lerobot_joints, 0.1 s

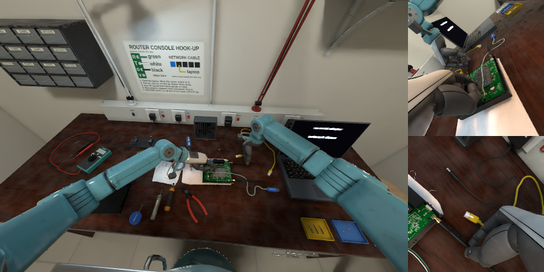R joints 63 21 -61 60 54 -83 31, 536 -185 769, -58 -1 -82, 82 2 -58, 0, tips 16 39 124, 17 54 125, 6 44 65. L joints 44 26 -57 87 67 -49 -34, 483 35 764, 5 -14 -99, -32 94 -15, 0, tips 33 -78 95, 29 -110 122, 5 -40 64. Torso joints 287. Base. Head 3 47. Camera 156 5 1342, 68 4 -73, 6 -100 0
{"right_j1.pos": 62.9, "right_j2.pos": 21.0, "right_j3.pos": -61.1, "right_j4.pos": 59.8, "right_j5.pos": 53.9, "right_j6.pos": -83.4, "right_j7.pos": 30.7, "right_grip.pos": 0, "right_thumb_x.pos": 15.9, "right_thumb_y.pos": 38.5, "right_thumb_z.pos": 124.0, "right_index_x.pos": 17.3, "right_index_y.pos": 54.0, "right_index_z.pos": 125.0, "right_middle_x.pos": 6.5, "right_middle_y.pos": 43.8, "right_middle_z.pos": 65.4, "left_j1.pos": 44.3, "left_j2.pos": 26.4, "left_j3.pos": -57.0, "left_j4.pos": 86.8, "left_j5.pos": 67.2, "left_j6.pos": -48.6, "left_j7.pos": -33.8, "left_grip.pos": 0, "left_thumb_x.pos": 32.5, "left_thumb_y.pos": -77.9, "left_thumb_z.pos": 94.6, "left_index_x.pos": 29.0, "left_index_y.pos": -109.9, "left_index_z.pos": 121.6, "left_middle_x.pos": 5.4, "left_middle_y.pos": -40.3, "left_middle_z.pos": 63.8, "t1.pos": 287.2, "forward.pos": 0.0, "left.pos": 0.0, "turn_left.pos": 0.0, "pan.pos": 3.4, "tilt.pos": 46.7}

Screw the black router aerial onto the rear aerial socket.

{"right_j1.pos": 67.5, "right_j2.pos": 13.1, "right_j3.pos": -61.2, "right_j4.pos": 41.3, "right_j5.pos": 57.2, "right_j6.pos": -86.1, "right_j7.pos": 22.2, "right_grip.pos": 0, "right_thumb_x.pos": 18.2, "right_thumb_y.pos": 60.6, "right_thumb_z.pos": 114.5, "right_index_x.pos": 20.2, "right_index_y.pos": 33.1, "right_index_z.pos": 115.2, "right_middle_x.pos": 6.4, "right_middle_y.pos": 43.7, "right_middle_z.pos": 64.3, "left_j1.pos": 44.4, "left_j2.pos": 26.3, "left_j3.pos": -57.1, "left_j4.pos": 86.5, "left_j5.pos": 66.8, "left_j6.pos": -48.9, "left_j7.pos": -33.7, "left_grip.pos": 0, "left_thumb_x.pos": 33.3, "left_thumb_y.pos": -78.1, "left_thumb_z.pos": 94.3, "left_index_x.pos": 28.6, "left_index_y.pos": -107.5, "left_index_z.pos": 122.5, "left_middle_x.pos": 5.4, "left_middle_y.pos": -40.3, "left_middle_z.pos": 63.7, "t1.pos": 287.0, "forward.pos": 0.0, "left.pos": 0.2, "turn_left.pos": 0.0, "pan.pos": 3.3, "tilt.pos": 46.7}
